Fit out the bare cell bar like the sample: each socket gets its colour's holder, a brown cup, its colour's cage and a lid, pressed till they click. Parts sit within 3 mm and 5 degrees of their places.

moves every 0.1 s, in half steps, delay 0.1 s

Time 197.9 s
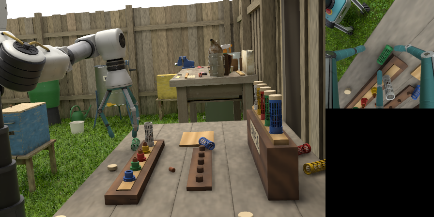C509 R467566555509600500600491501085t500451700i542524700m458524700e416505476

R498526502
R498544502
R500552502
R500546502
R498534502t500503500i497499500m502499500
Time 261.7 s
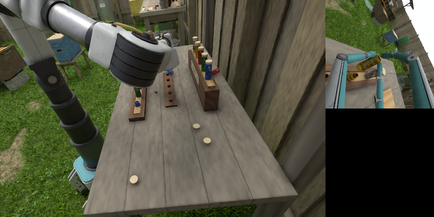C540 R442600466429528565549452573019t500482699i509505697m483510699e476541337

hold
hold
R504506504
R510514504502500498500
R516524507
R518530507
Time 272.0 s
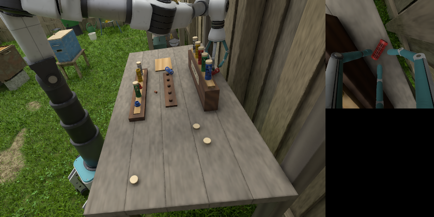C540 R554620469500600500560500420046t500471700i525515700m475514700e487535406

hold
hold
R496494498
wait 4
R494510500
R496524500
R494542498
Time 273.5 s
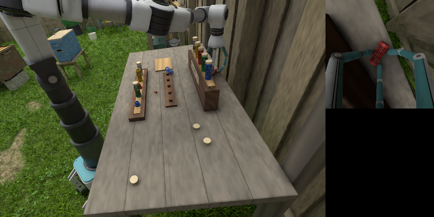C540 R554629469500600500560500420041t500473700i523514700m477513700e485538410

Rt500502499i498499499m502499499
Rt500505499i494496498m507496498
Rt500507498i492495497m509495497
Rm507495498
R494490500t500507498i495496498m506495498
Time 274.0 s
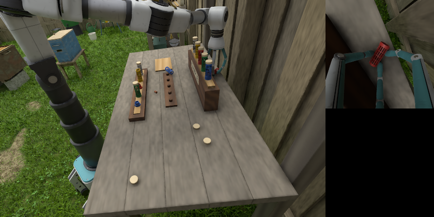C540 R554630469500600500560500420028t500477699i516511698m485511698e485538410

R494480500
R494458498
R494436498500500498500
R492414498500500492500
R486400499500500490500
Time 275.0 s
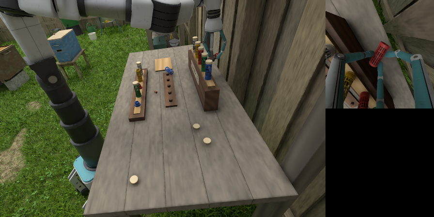C540 R551603469508600500560495420027t500478699i516511698m485511698e491530393

R474386499500500490500
R478386499500500492500
R482386499e510456492
R478394505498494498500e508454500
R465406515498486502500
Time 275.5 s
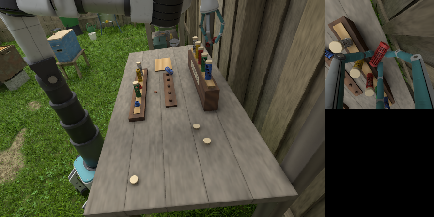C540 R548582469514599501560492420027t500478699i516511698m485511698e493522388

R435432533494468504500
R402456552492450508500
R375478567492434510500
R363494576492428510500
R365518572494428510500e492512540
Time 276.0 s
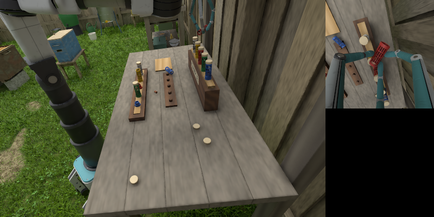C540 R533571477510599500579492439027t500478699i516511698m485511698e493520394

R373546569494432510500e490520542
R387580559496440510500
R400606554498446508500
R408624548498452506500
R412632546500454506500
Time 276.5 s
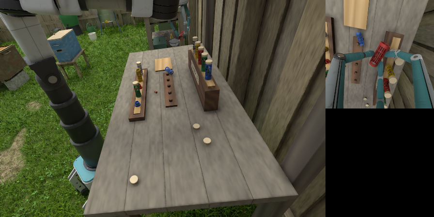C540 R510584490505600500597496478027t500478699i516511698m485511698e491527401

R414634544500456506500
R420626543500458506500e475556533
R434604535500466504500
R451574526500474504500
R469542515
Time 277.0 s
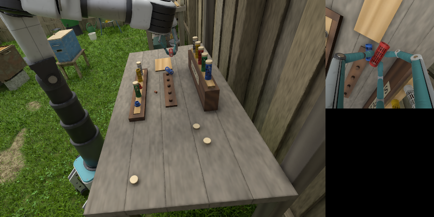C540 R495608498501600500600499505027t500478699i516511698m485511698e486537407

hold
hold
hold
hold
hold
hold
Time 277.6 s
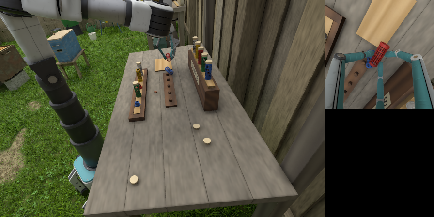C540 R493612499500600500600500510027t500478699i516511698m485511698e485538408

hold
R498498500
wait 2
B498499496
B491496486
B482493472
B473490457
B465488444
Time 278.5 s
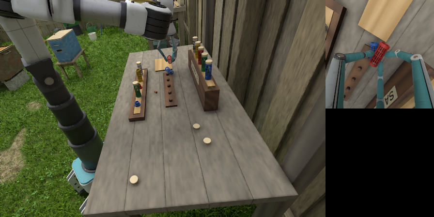C540 R496612483500600499600500502027t500478699i516511698m485511698e481538392

B458486435
B454485429
B453485426
B454485426
B457486431
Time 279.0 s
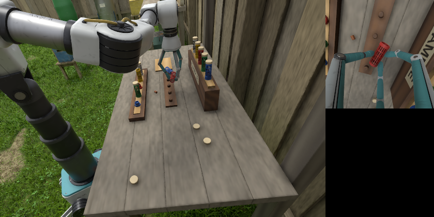C540 R496612424500600500597500477027t500478699i516511698m485511698e458538341

B462488439
R498498506 B468490450
B477492463
B487495478
hold
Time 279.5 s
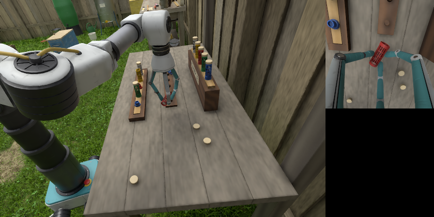C540 R487612389500600500592500461027t500478699i516511698m485511698e437538313

hold
hold
hold
hold
hold
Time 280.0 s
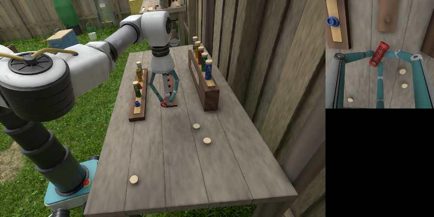C540 R487612389500600500592500461027t500478699i516511698m485511698e437538313

hold
hold
hold
R490506502
R482518501
R466540503
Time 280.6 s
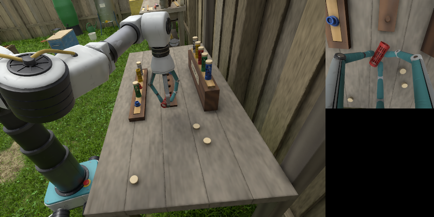C540 R487613389500600500592500461027t500478699i516511698m485511698e437539312

R454558504498500500500
R454558504
R460546504
R474526503
hold
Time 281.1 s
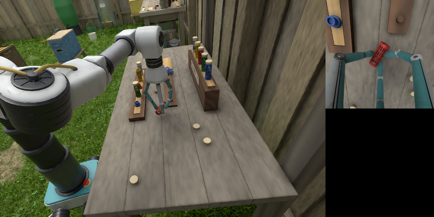C540 R479623390500600499592500461027t500478699i516511698m485511698e434544311

R494504502
hold
hold
hold
R498504502
R498514500
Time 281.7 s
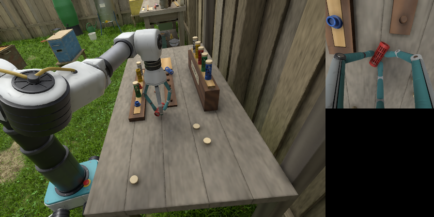C540 R479624390500600499592500461027t500478699i516511698m485511698e434545311

R498526500
R498532500
R498528502
R496520502t500505499i497497499m503496499
Rt500502500i499499500m501499500
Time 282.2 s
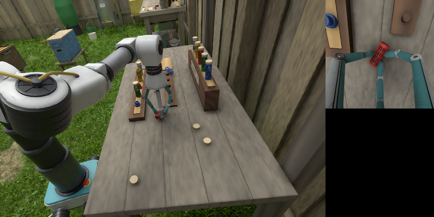C540 R479629390499600499592500461027t500477699i516511698m485511698e433547312

Rt500499500i501500500m499500500
R498500502t500499500i501501500m499501500
Rt500498500i502501500m498501500
Rt500498500i503501500m498501500
Rt500495500i505502500m494503500
Rt500497500i506502501m493503501
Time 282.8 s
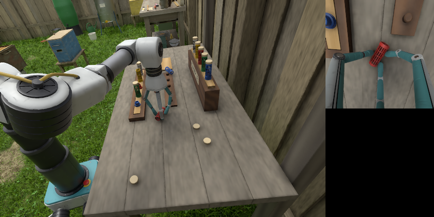C540 R479630390500600499592500461034t500474700i519512698m482513699e433547312

Rt500498500i505502501
Rm497500500
Ri502500500m498500500
hold
Rm499500500
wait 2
R498488500
R498480500500498500500
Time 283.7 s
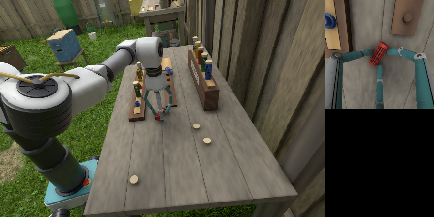C540 R479630390500600499592500461045t500471700i525514699m475515699e433547312

R496468500500488500500
R494462498502474500500t500503500i498499500m502499500e509476484
R492466494504454498500m503498500e507474476
R490474490504436498500t500507498i492496498m508495498e503474468
R491482488506422496500t500501500i500500501m500499500e499478466
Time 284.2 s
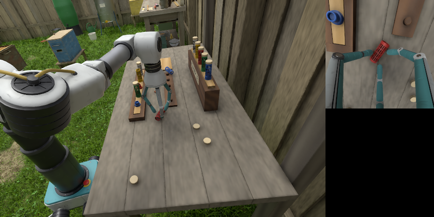C540 R478624389500600500597500475040t500474699i523513699m477513699e434544308

R489486488506416496500t500504499i496498499m504498499e499480466
R489490488506414494500t500498501i502501501m498501501e498482464
R489490488504412494500m499501501
R489490486504412492500
R489488488504412492500
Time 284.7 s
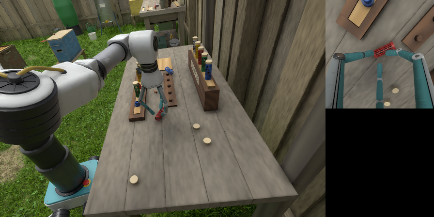C540 R477622387502600505595497531037t500475699i522512699m479512699e433540302

R489490486504412492500
R489490488504412490500
R489490488504414490500
R488490490502420490500e495478470
R492490492502436492500
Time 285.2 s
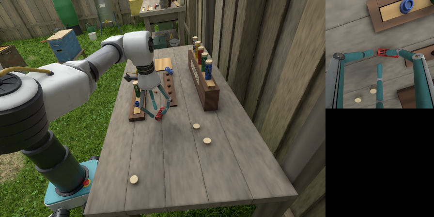C540 R475621384504599509562490578037t500475699i522513699m478512700e432537295

R492492494500454494500
R496496498500472496500
R496498498
hold
hold
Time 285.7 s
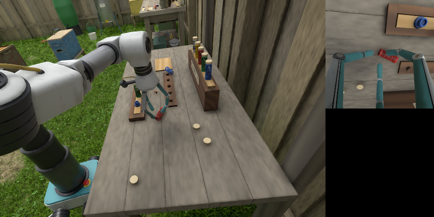C540 R475620383505599511539488591037t500475699i522513699m478512700e432535293

hold
hold
R496510502
R496526502
R494544502
R494552502
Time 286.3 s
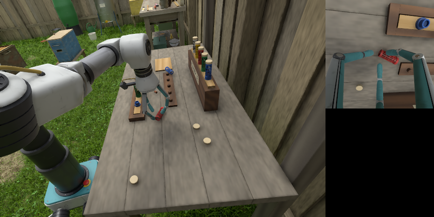C540 R474623383505599511539488591037t500475699i522513699m478512700e431537294

R496546502
R496532502t500503500i498499500m503498500
R498518502t500505500i496498500m505497500
Rt500505500
Rt500505500i496498500m505497500
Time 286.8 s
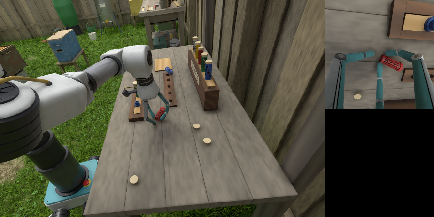C540 R474630383505599511539488591029t500480699i519511699m483510700e430540295

Rt500504500i496498500
Rt500501499i498499499m503499499
Rt500504498i493496497m508496497
hold
Ri493497498
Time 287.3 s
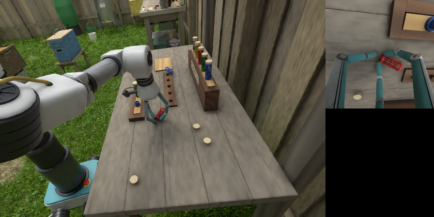C540 R474630383505599511539488591021t500486698i518508698m484507699e430540295

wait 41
R498496502
R498492502
R496484504502504500500
R493466512506514502500
R489450524512528505500
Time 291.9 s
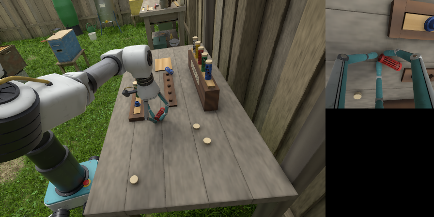C540 R474629383505599511540488591020t500486697i518508698m484506699e430539294

R482436541520548509500
R476430553527562515500e495496484
R473426563531574519500
R471422567533578523500
R469422569533580527500
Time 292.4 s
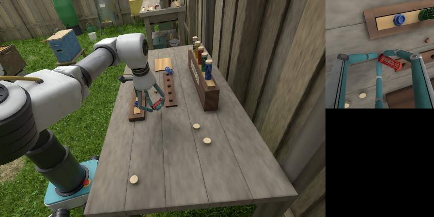C540 R471617393503597525570480569020t500486697i518508698m484506699e430539292

R469422569533580531500
R469424569535578535500
R471424569534576539500
R471432569534574543500e490516498
R471440569532574545500e490520500
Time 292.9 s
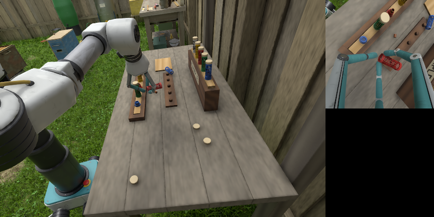C540 R465602407501589545597489520020t500486697i518508698m484506699e428542291

R471460571532572547500
R469478571530570551500
R469492571532568553500
R469502569532566557500
R469508571532564559500
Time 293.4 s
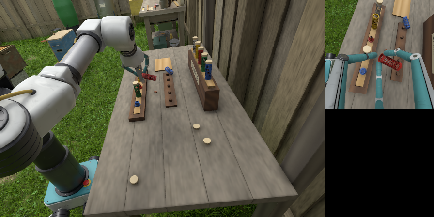C540 R460595422499578562594522474020t500486697i518508698m484506699e424550293

R471510571529560561500
R471512571529558563500
R471512571529556567500
R469514571529554569500
R469512571529550571500e455568532
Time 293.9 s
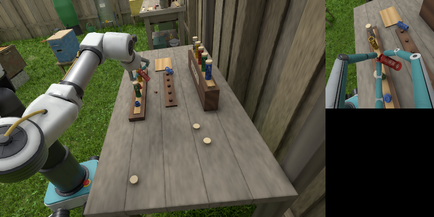C540 R454597437497563578559563451020t500486697i518508698m484506699e417564299

R471512571529546571500e453564534
R473512567527542569500
R478510555522534557500
R482508539516524543500
R489502524
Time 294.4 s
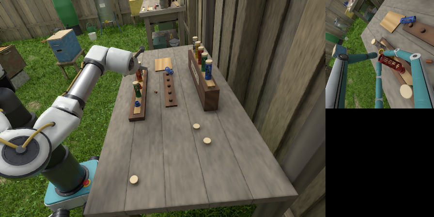C540 R450598450496547588510588454020t500486697i518508698m484506699e409575306

hold
R496500506502502504500
hold
hold
hold
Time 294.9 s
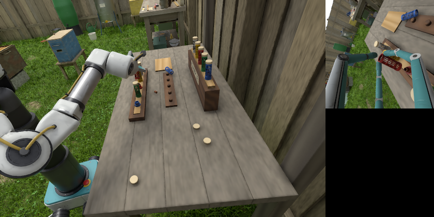C540 R449598452496544590502590456020t500486697i518508698m484506699e408577307

R496506498500500498500
R496514496500500496500
R496528492500500494500
R496536490500500494500
R496538492
R496532494
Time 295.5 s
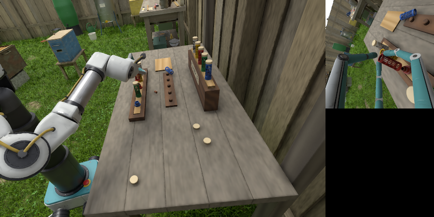C540 R449603451497543590504590457020t500486697i518508698m484506699e405578305

R498522496
R498514492
R497508486
R497506478
R497508476
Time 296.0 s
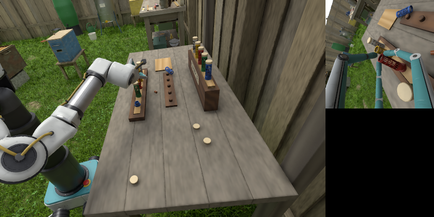C540 R449607449498543590504590457020t500486697i518508698m484506699e404578304

R497510478
R499512486
R498510494
Rt500497501i496500500m504500499
R498504502t500492502i501503501m498504500
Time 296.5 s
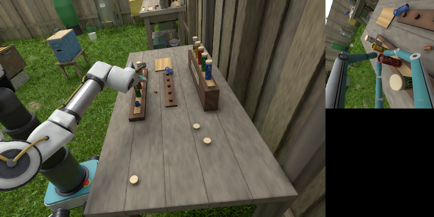C540 R449609445498543590504590457020t500486698i518508698m484506699e403578301

Rt500489502i504505501m494506501
Rm494506501
Ri503503500
Ri501501500
hold
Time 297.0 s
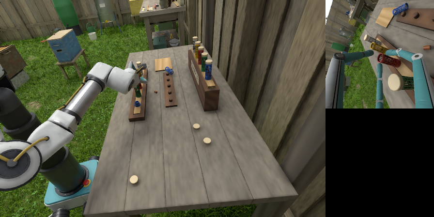C540 R449610445498543590504590457038t500475700i522513700m478513700e403578301

R498496502498500498500
R498486502492498494500
R496476502485494485500
R496464506469484475500e553464516
R496458506453476464500t500503500i498498500m503498500
R500460508440466455500t500505500i496497500m505497500
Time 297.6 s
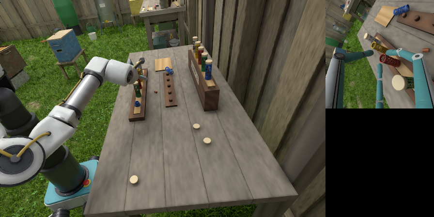C540 R448606445497555583517583446037t500476700i521512700m479513700e409574304

R500470508432460453500t500505500i496497500m505497500
R500478508430454455500t500505500i495498500m505497500
R500482508428450457500t500505500i495498500m505497500
R500484508428446463500t500505500i496498500m505497500
R500484510425442467500t500505500i496497500m505497500
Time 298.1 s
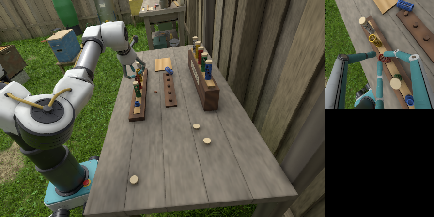C540 R449604445498587550556542428018t500485700i514508700m487508700e428558322

R500486510425440475500t500505500i496497500m505497500e562386647
R500486510427440481500t500505500i496497500m505497500
R500486508438448487500t500505500i496498500m505497500
R498488506452458492500t500505500i496498500m505497500
Rt500505500i496498500m505497500
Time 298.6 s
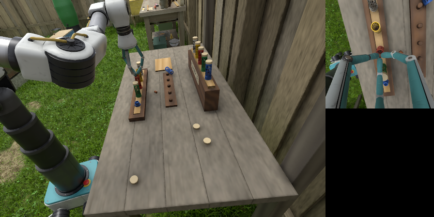C540 R449603444499600507583504445002t500493700i508504700m495503700e437540348

R498494500484486497500t500505500i496498500
Ri495497500m503498499
R498498500498498500500t500506498i494497498m507495497
Ri494496497
Rm507496497
Rt500506498m507495497
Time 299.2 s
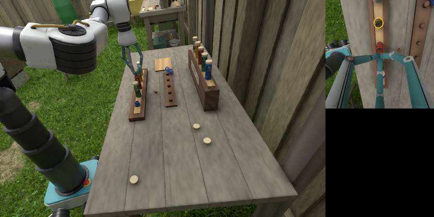C540 R449603443500600500586500450000t500495700i506503700m496503700e437537352

Ri493496497m508495496
R496500502
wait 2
R497506512
R497512518m507495497
R499522518
R499528512
R500532506
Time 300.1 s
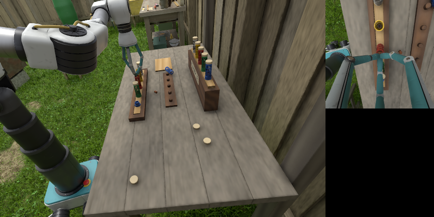C540 R449605445500600500586500450000t500495700i505503700m496503700e436538354

R498534502m507496497
R496532500
R496536496t500509496i489494496m511493495
R496536496t500510496i489493496m512493495
hold
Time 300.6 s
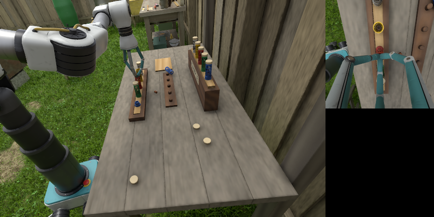C540 R449608446501600501586500450000t500496699i505503699m496503699e435540355

Rm512492496
hold
hold
R496514498t500508497i491495497m510493496
R496498498t500501499i498499499m503498499
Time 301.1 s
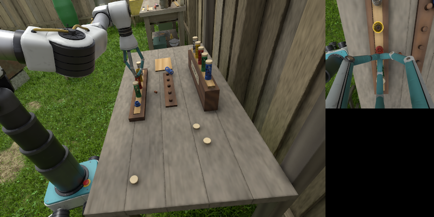C540 R449608445501600501586500450000t500496699i505503698m497503699e435540355

R496494498t500493500i505503501m494503501
Rt500490500i508505501m491505501
hold
Rt500492501i507505501m492505501
R496490498t500493502i506504502m492505502
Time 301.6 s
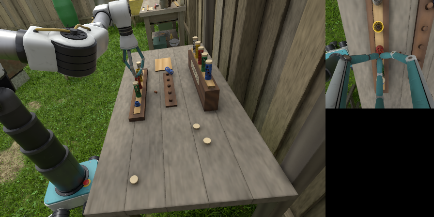C540 R449607445500600500586500450006t500490698i509504698m492504698e435540354

R502482496500504500500t500491502i508505502m491506502
R525474485500516500500t500493501i509506502m490506502e510482488
R551470474500530500500t500498500i503502501m498501500
R580486459500544500500t500501500i499500500m502499500
R594512452500552500500m503498499
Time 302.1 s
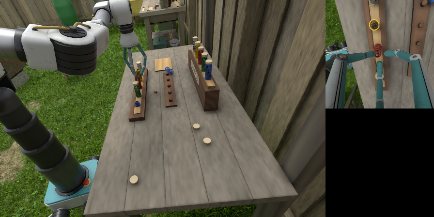C540 R454604443500600500581500442027t500481700i518510700m482510700e437537352

R580558457500544500500i498499499
R555594470500532500500
R529600483
R512582495498508498500e486530505
R504550498
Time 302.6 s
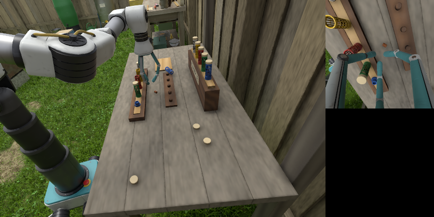C540 R467617436499600500565501424023t500482700i515509699m485509699e435543349

hold
hold
hold
hold
hold
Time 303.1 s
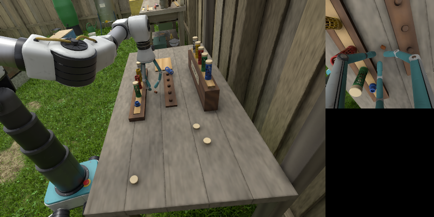C540 R467621435500600500565500424023t500482700i515509699m485509699e434544350

R500504508
R501514514
R505528524
R509540530
R507542528
R505540520
